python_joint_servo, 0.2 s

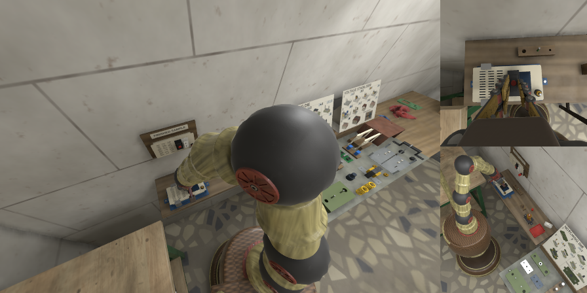R joints -42 12 3 134 -37 14 60, 419 296 990, 34 11 -93, 28 -96 -1, 20. Torso joints 230. Camera 51 184 1717, 64 -10 -76, -15 -99 0
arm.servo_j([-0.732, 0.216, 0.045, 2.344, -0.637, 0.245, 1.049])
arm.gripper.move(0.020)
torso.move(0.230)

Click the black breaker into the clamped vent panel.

arm.servo_j([-0.730, 0.222, 0.056, 2.341, -0.652, 0.232, 1.064])
arm.gripper.move(0.009)
